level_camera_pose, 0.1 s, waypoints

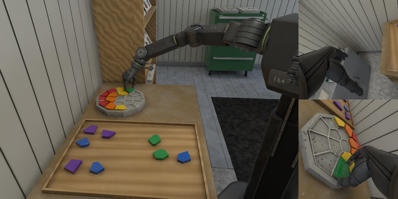R -121 533 1037, -15 98 13, -70 -1 -72, 30, tips 12 9 104, 13 66 106, 6 38 53, -8 34 48, -18 34 44. L 274 147 341, 0 100 0, 77 0 64, 81, tips 13 10 103, 18 -89 104, 3 -90 105, -11 -90 102, -24 -88 86. Base. Camera 586, -1 51 86, 100 1 0
R470633509485598513430499428030t500500500i500500500m500500500r500500500l500500500 L569537335500600500577500564081t500500500i500500500m500500500r500500500l500500500 B500500500

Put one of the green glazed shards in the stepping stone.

R470631509485598513430499428033t500498500i500502500l501500500
